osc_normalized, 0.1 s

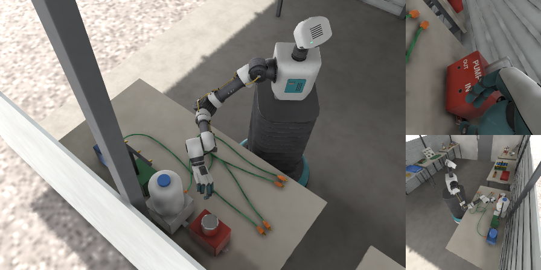R 582 -425 108, 45 -11 -89, 77 56 32, 28, tips 15 25 124, 24 68 125, 7 69 125, -10 40 66, -21 39 59. Base. Camera 1322 -370 1608, -58 -4 -81, -4 100 -2

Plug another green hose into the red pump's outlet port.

[0.000, 0.000, 0.000, 0.000, 0.000, 0.000, 0.40, 0.000, 0.000, 0.000, 0.000, 0.000, 0.000, 0.000, 0.000, 0.000, 0.000, 0.000, 0.000, 0.000, 0.000, 0.000, 0.015, 0.014, -0.002]
